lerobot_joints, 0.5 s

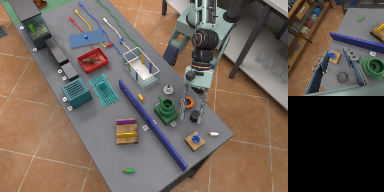R joints 6 20 34 109 -41 14 -135, 615 243 156, 62 28 -74, 27 -95 -13, 48. Torso joints 293. Base. Camera 1028 313 963, -41 -29 -86, -56 83 -1
{"j1.pos": 6.3, "j2.pos": 20.3, "j3.pos": 33.9, "j4.pos": 108.6, "j5.pos": -41.2, "j6.pos": 14.4, "j7.pos": -134.8, "grip.pos": 35, "t1.pos": 292.9, "forward.pos": 0.0, "left.pos": 0.0, "turn_left.pos": 0.0}

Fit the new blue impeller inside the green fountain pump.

{"j1.pos": -7.2, "j2.pos": 24.3, "j3.pos": 23.4, "j4.pos": 106.4, "j5.pos": -54.6, "j6.pos": 10.5, "j7.pos": -130.6, "grip.pos": 35, "t1.pos": 293.0, "forward.pos": 0.0, "left.pos": 0.0, "turn_left.pos": 0.0}
